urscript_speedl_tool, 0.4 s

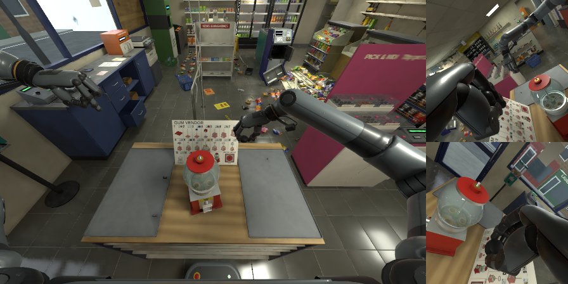R 134 424 435, -14 99 6, -98 -14 11, 25, tips 17 25 124, 25 67 124, 6 67 124, -14 43 57. L -362 242 389, 40 91 9, -89 41 -19, 0, tips 24 -44 81, 23 -47 124, 6 -44 75, -13 -41 67. Base. Head 0 46. Camera 806, 0 72 70, 100 0 0

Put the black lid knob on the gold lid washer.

speedl(in_tool([0.053, 0.097, -0.019, 0.00, 0.10, -0.68]), a=5) # right
rq_move(226) # right
set_thumb([0.000, 0.000, 0.000]) # right
set_index([0.000, 0.000, 0.000]) # right
set_middle([0.000, 0.000, 0.000]) # right
set_ring([0.000, 0.000, 0.000]) # right
speedl(in_tool([0.000, 0.000, 0.000, 0.00, 0.00, 0.00]), a=5) # left
rq_move(255) # left
set_thumb([0.000, 0.000, 0.000]) # left
set_index([0.000, 0.000, 0.000]) # left
set_middle([0.000, 0.000, 0.000]) # left
set_ring([0.000, 0.000, 0.000]) # left
set_base([0.000, 0.000, 0.000])
set_head([0.00, 0.00])
